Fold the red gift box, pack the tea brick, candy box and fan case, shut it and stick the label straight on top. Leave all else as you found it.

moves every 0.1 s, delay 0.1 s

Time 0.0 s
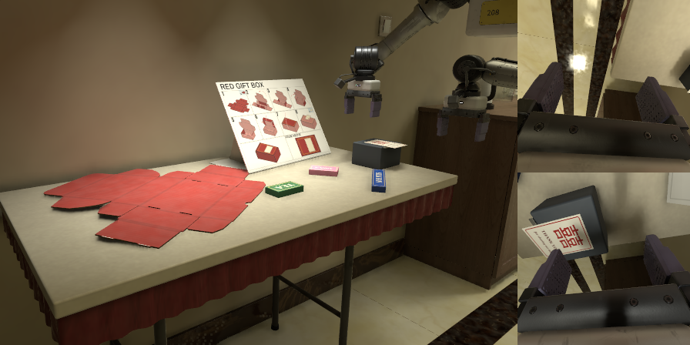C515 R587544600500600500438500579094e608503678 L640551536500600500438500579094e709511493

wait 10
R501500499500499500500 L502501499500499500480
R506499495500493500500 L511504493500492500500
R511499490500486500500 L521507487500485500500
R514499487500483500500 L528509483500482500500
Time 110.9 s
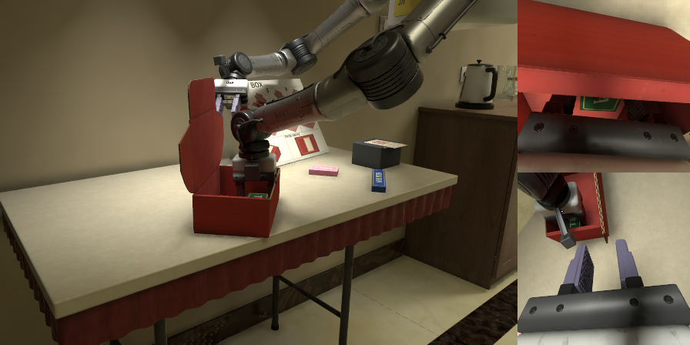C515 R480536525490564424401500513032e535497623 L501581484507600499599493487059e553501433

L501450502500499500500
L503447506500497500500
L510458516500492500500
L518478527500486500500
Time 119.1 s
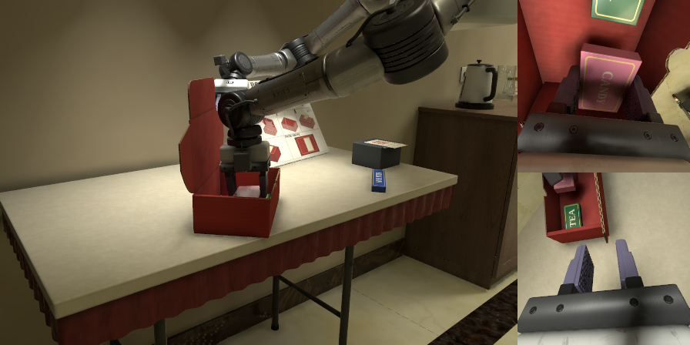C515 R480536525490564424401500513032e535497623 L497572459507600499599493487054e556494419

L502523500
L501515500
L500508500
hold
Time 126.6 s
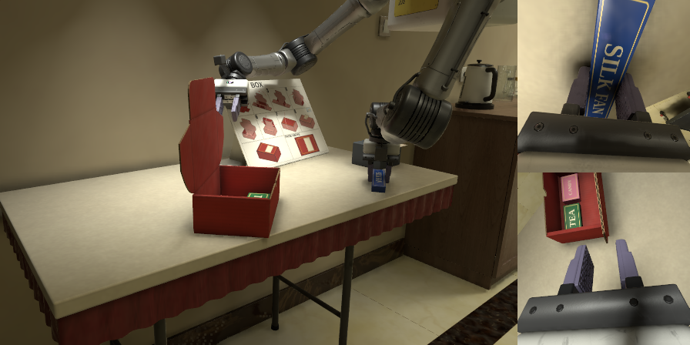C515 R480536524490564424401500513032e535497623 L587582536500600500596500474035e578526456

L496462498
L483461489500499501500
L469470479500499502500e479485478
L459479472500499502500e477481471
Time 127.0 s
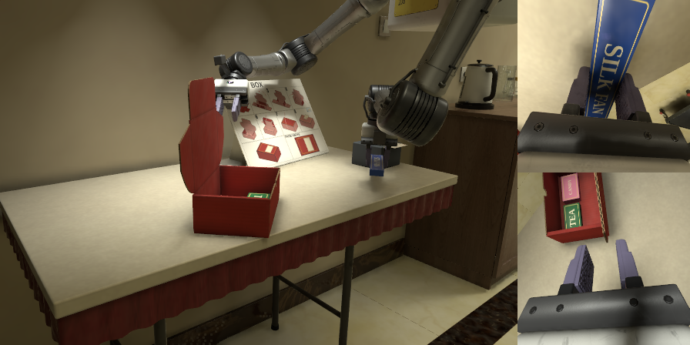C515 R480536525490564424401500513032e535497623 L580568532499600500597501474035e572522451

L455486470501498503500e480480468
L454490469501498503500
L454490469500498503500
L453490469500498503500
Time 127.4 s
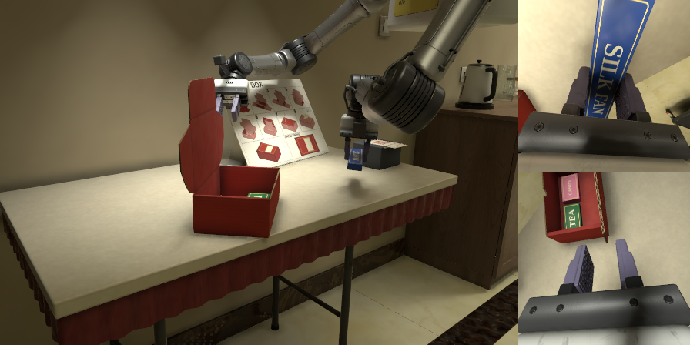C515 R480536525490564424401500513032e535497623 L563563521495600501597505477035e566515440

L453489470500498503500
L453490469500498502500
L453491469501498502500
L453493469501498503500
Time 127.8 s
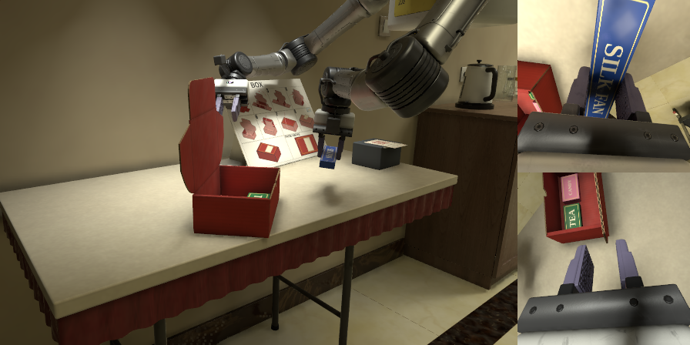C515 R480536525490564424401500513032e535497623 L544559507492600501598508479035e561506428

L453494470500498503500
L452497470500498503500
L452499470500498503500
L452500470501498503500
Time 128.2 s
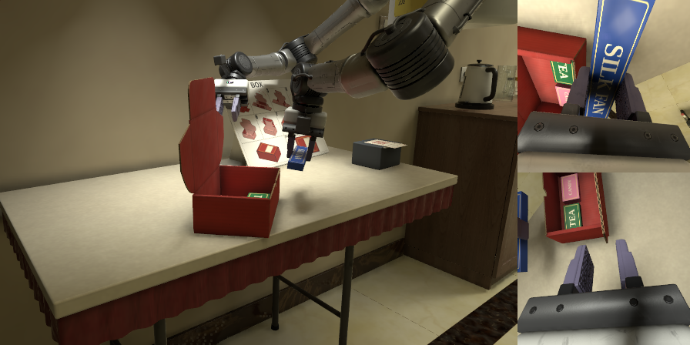C515 R480536525490564424401500513032e535497623 L523557494488599502598512482035e559498420

L452500471501498503500
L452501471500498503500
L452501471500498503500
L452501471500498503500
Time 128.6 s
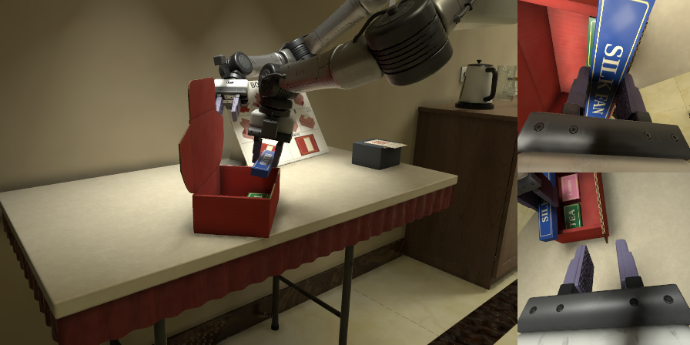C515 R480536525490564424401500513032e535497623 L500557480484599502598516486035e556492416

L455501473500499503500e489489503
L471501483500499502500
hold
hold
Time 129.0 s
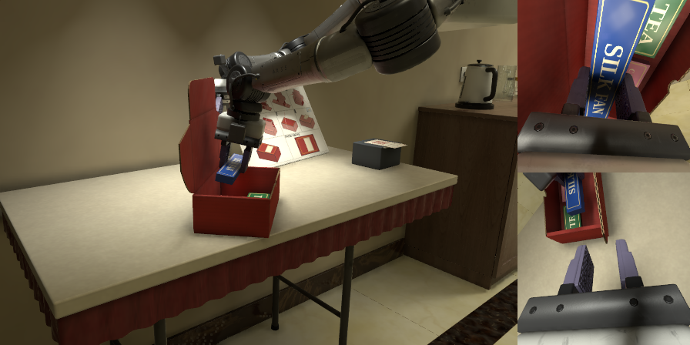C515 R480536524490564424401500513032e535497623 L487557472481598502597519487035e553489417

L502500501
hold
hold
hold
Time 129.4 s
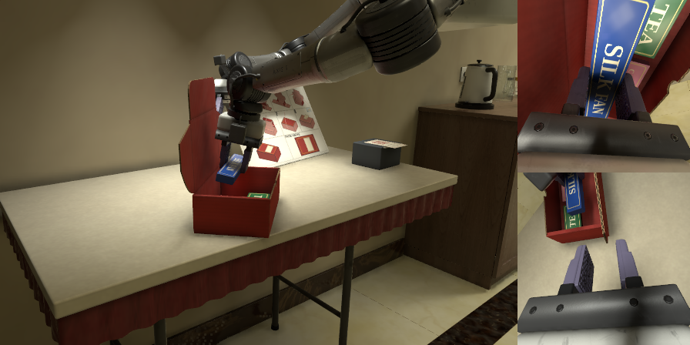C515 R480536524490564424401500513032e535497623 L488557473481598502597519487035e553489417

L500499500
L499499500
hold
hold
hold
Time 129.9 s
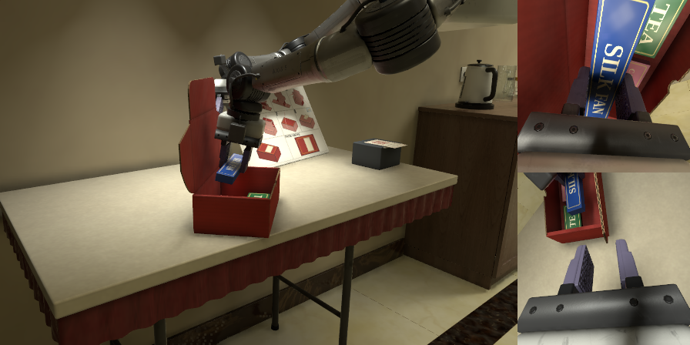C515 R480536524490564424401500513032e535497623 L488557473481598502597519487035e553489417

L498514501
L495528501
L495534502
L494532502
